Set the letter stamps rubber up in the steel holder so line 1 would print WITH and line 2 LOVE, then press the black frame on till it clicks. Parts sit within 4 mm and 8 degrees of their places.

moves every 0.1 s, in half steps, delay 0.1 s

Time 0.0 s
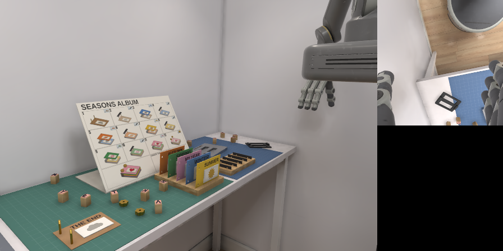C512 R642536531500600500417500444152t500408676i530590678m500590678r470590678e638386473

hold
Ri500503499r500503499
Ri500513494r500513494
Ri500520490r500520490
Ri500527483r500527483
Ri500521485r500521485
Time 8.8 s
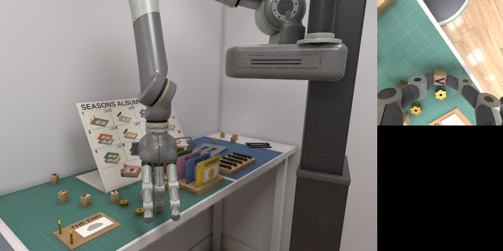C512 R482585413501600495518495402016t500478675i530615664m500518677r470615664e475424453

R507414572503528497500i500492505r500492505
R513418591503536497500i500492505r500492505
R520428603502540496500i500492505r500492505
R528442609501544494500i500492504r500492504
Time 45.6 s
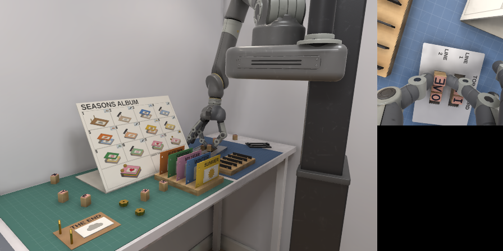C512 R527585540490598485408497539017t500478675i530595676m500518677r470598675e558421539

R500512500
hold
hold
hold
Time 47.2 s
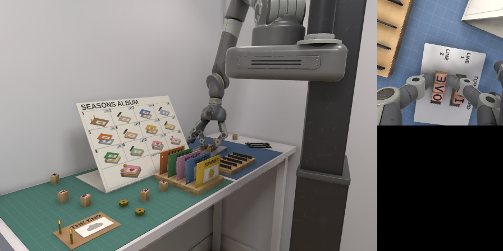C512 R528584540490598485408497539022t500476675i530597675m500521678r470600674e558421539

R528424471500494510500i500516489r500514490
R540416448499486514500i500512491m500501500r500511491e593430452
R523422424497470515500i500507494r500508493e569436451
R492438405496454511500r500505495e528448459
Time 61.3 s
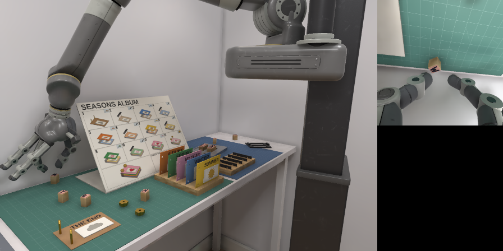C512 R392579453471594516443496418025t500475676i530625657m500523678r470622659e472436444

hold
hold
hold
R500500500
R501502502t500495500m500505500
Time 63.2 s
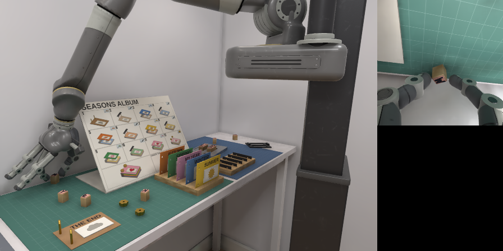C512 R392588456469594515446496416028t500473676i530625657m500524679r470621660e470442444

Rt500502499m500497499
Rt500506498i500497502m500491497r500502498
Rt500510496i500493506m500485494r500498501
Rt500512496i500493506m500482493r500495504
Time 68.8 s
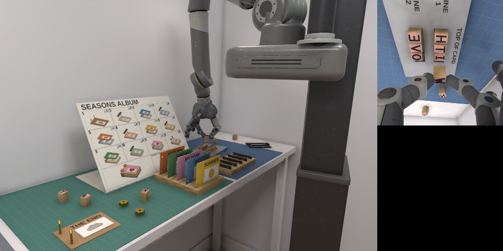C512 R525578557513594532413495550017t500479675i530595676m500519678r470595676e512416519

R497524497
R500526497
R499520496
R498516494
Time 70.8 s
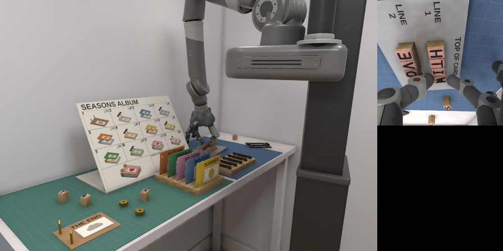C512 R524586556517594531419496559021t500477675i530595676m500522678r470595676e508424521

R498486501
R498480501i500514493m500501500r500513493
R503464503498498501500i500517491r500517491
R508450509498494501500i500517490r500517490
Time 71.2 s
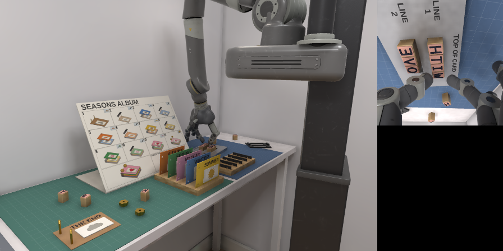C512 R524584557517594531419495559023t500476675i530595676m500522678r470595676e508421519

R527450527495484504500t500499501i500516489m500501500r500515489
R544460550491472505500i500513490r500513490
R558476564489466506500i500509493
R560492570488464505500i500505496r500506496
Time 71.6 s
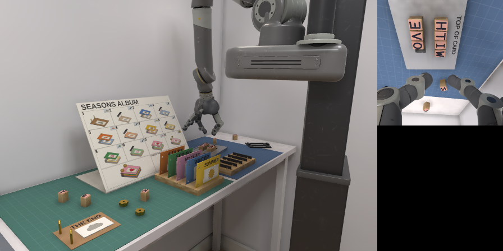C512 R527574561512595530414495551024t500475676i530618663m500523678r470616663e519411520

R560500572487460506500
R568508579484456506500
R578514591484452506500
R580520594483448504500i500501499e601550547
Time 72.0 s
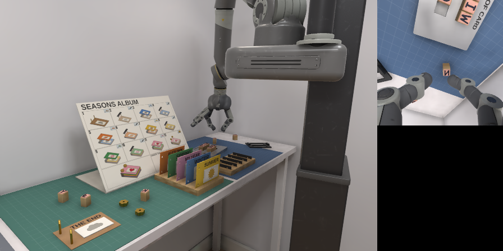C512 R542573579500598520402496519025t500474676i530624658m500523678r470625657e543412532

R579520593483450501500e578562542
R573522588484452500500
R569524580486456499500i500502498
R554520562489466496500
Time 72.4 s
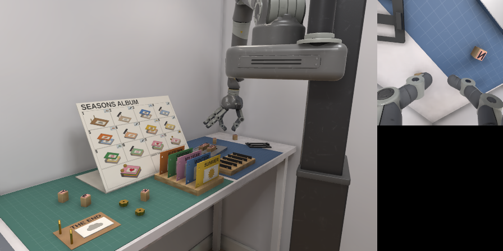C512 R559577599494600505402495481025t500474676i530623658m500523678r470625657e562425542

R533512540493478498500
R514506520499490498500
hold
R498500501500500500500
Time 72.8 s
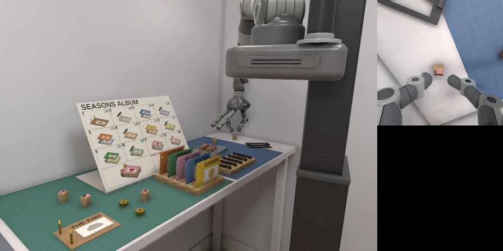C512 R568581609495600498407495463025t500474676i530623659m500523678r470624657e568437545

hold
R499500498
R499502498t500498500m500503500
R500516500
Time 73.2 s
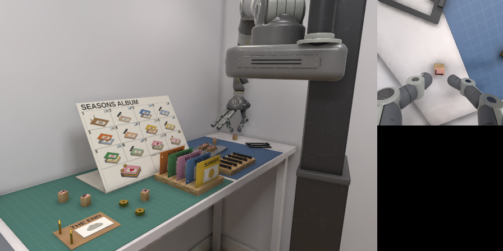C512 R568581609495600498407495463025t500474676i530623659m500523678r470624657e567437546

R500534500m500502500
R500534500
R500526500
R500512500
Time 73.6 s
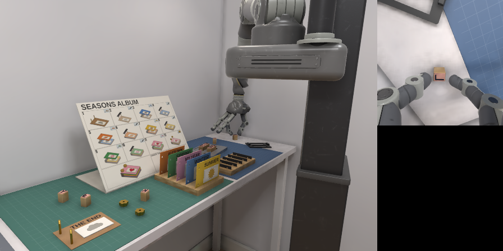C512 R568586609495600498407495463029t500473676i530623659m500525678r470624657e568442547

hold
hold
R499500498t500505500i500502498m500496500
R499502498t500506500m500495500
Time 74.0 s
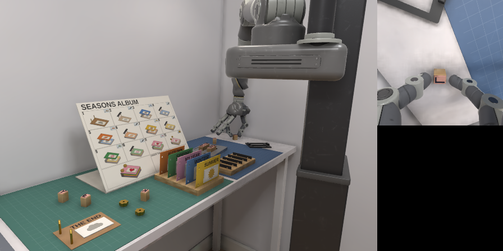C512 R568588609495600498407495463029t500473676i530623659m500525678r470624657e568443547

hold
Rt500505500m500495500
R502498499t500503499i500502498m500496499
Rt500507497i500499500m500490496r500496503
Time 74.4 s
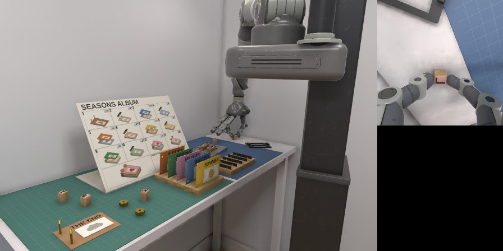C512 R567588609495600498407495463019t500478676i530622659m500521678r470624657e568443547

R500496500t500511496i500496504m500484494r500493506
R500492500t500511496i500493505m500483494r500493506
R499474498t500511496i500493505m500483494r500492506
R495456491500502500500i500492506r500492506
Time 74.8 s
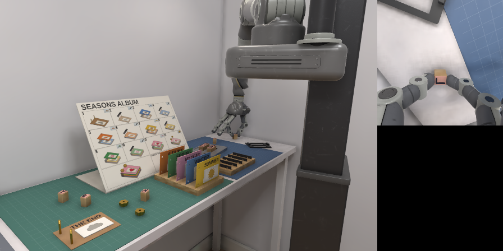C512 R568587609495600498407495463016t500479676i530615665m500519678r470618663e568442547

R480448470500514500500i500492505r500492506
R466450443500526500500i500493504r500492505
R451464421500536500500i500497502r500492505
R442480405500544500500i500494503r500494504e443436472
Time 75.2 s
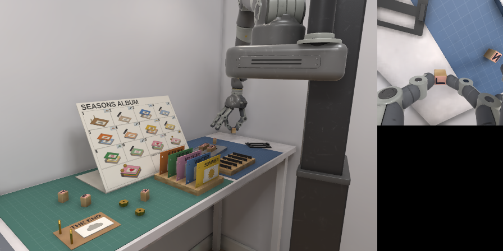C512 R562576600495600500403495476016t500479676i530605671m500519678r470607670e565429543

R441494401499546498500r500493504e439448473
R439502400497546500500i500497502r500496502e446460475
R441506401498546501500i500496502r500498501
R441508401498546501500i500497501r500498501
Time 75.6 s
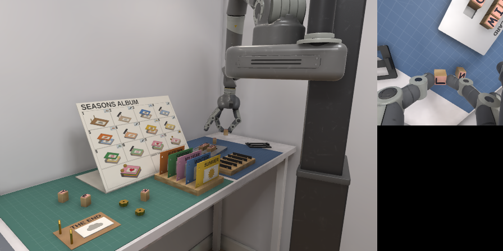C512 R549575578495600501401495512016t500479676i530601674m500519678r470600674e553417537

R440510402497544500500i500499500
R445512408497540500500i500498500
R457508432500530500500i500497501
R473504455500520500500
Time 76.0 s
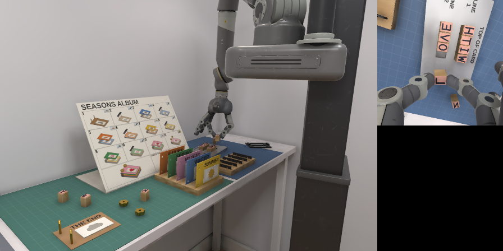C512 R537577557496600502410495544016t500479676i530597675m500519678r470599675e544412532

R488502476498510501500
hold
hold
hold
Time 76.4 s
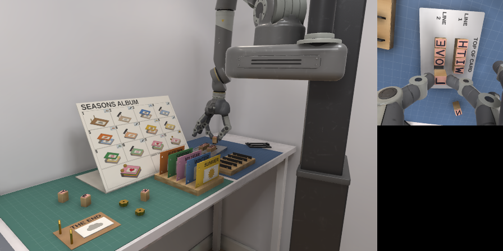C512 R534578552496600503413495550016t500479676i530596676m500519678r470599675e542412532

R499514498501500502500
R499528496503500503500
R502528496504500505500
R502520496504500505500
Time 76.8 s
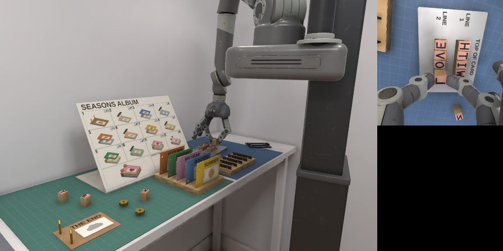C512 R534582552494600504413493550016t500479676i530596676m500519678r470599675e545414534

R501516494504500505500
R499514496
R500510500501500502500
R501508502501500502500
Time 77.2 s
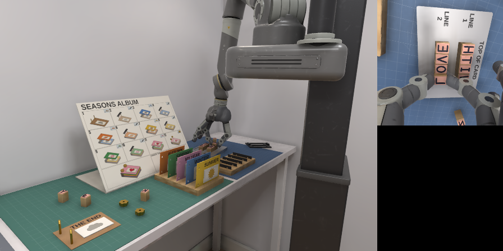C512 R534585551492599506414490549016t500479676i530596676m500519678r470599675e552418538

R500506500
hold
hold
Rt500508497m500487495r500499500
R500502497t500503499m500496499
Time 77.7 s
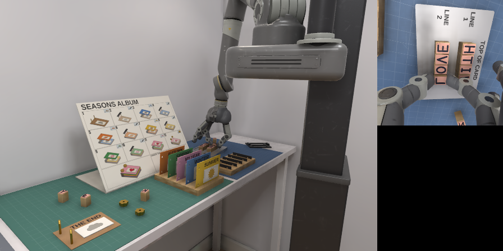C512 R534586551491599506414489549016t500479676i530596676m500519678r470599675e554420538

Rt500499500m500501500r500501500
Rt500498500m500502500r500501500
R500498500t500497500m500502500
hold
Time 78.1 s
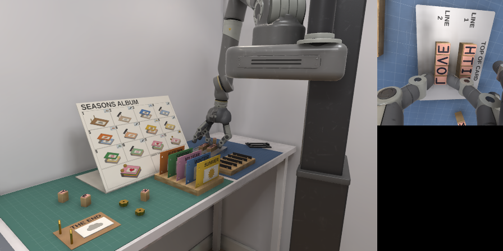C512 R534586551491599506414489549020t500478676i530596676m500521678r470599675e554420539

R502496499
R502492499
R502486499
R500480500t500499500i500514493r500512492
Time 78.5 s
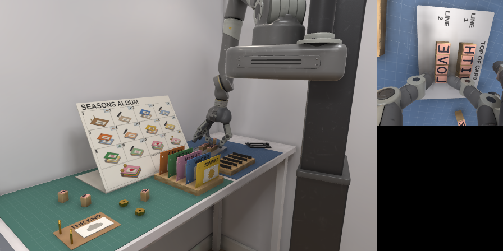C512 R534585551491599506414489549023t500476676i530596676m500522678r470599675e554419538

R501472502i500517491r500514491
R500468500i500519488m500501500r500516490
R499474498i500514490r500515489
R500484500i500512491r500511491
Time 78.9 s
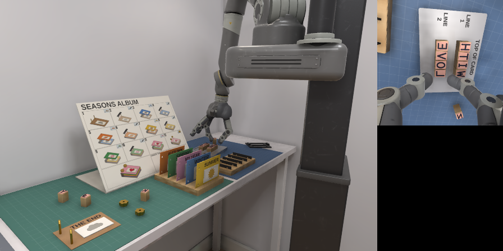C512 R535581551491599506414489549024t500475676i530609669m500522678r470610668e553413535

Ri500508493r500507494
hold
hold
R504482502t500491500m500508500r500501499
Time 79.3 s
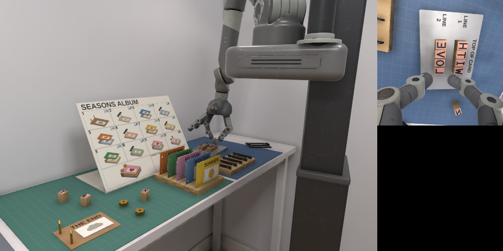C512 R535578551491599506414489549025t500475676i530623659m500523678r470623658e553412534

R514464507500496500500t500483500m500517500
R541464518499488498500t500476500m500524500
R567474531497482497500t500473500i500501500m500526500
R585492544497476497500t500472500m500527500
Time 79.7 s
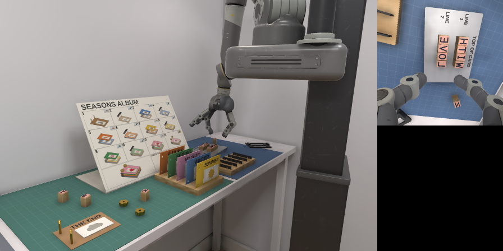C512 R539572553491599506412490545054t500461676i530624657m500538678r470625657e554406531

R598508549497472497500t500474500m500524500
R601518547499472496500e547528519
R601524547498472494500t500490499e543534521
R596528548498472494500e549540522
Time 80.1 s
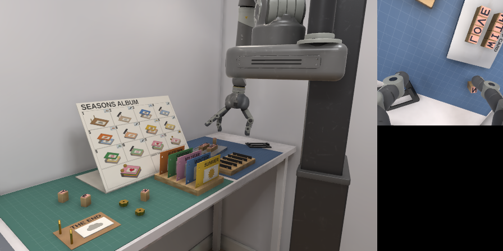C512 R560573563493600502404493527113t500431677i530625657m500568679r470625657e565409533

R599530548499472496500e551542520
R597532545501472494500e549544519
R586528541501476494500e548542515
R565522532500482497500e535534510
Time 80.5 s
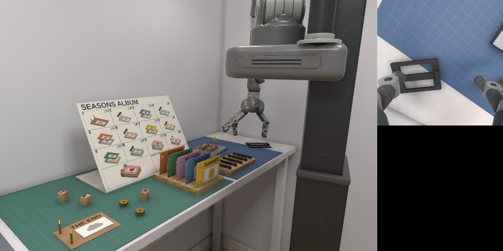C512 R581579574497600500400497504119t500428676i530625657m500570678r470625657e576418538

R543514521502488499500e521522506
R522506511e510510502
R504500502502498499500e500502500
Re497498500
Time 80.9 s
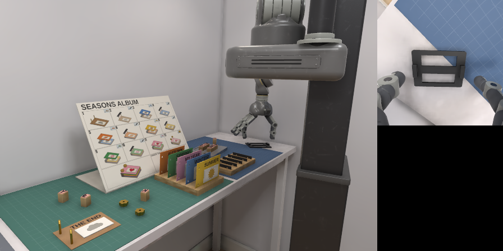C512 R592583579498600500400498494119t500427676i530625657m500570678r470625657e582424539

R500500500
R501504502
R500520500
R500536500500496500500
